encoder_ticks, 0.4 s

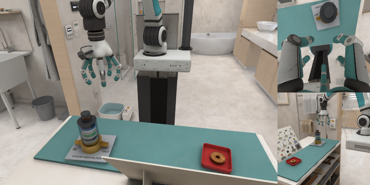R joints 17 12 108 0 60 135, 523 -143 287, 0 0 -100, -88 -47 0, 93, tips 0 -55 146, 51 -17 147, 32 44 146, -32 44 147, -51 -17 147. Torso joints 753. Base. Camera 1131 152 553, -86 -21 -46, -22 98 -4
2244,2188,3273,2047,2730,3583,93,0,-55,146,51,-17,147,32,44,146,-32,44,147,-51,-17,147,753,0,0,2048

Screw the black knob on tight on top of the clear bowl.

2243,2126,3334,2046,2732,3579,95,0,-56,146,52,-18,146,33,45,146,-33,45,147,-52,-17,147,753,0,0,2048
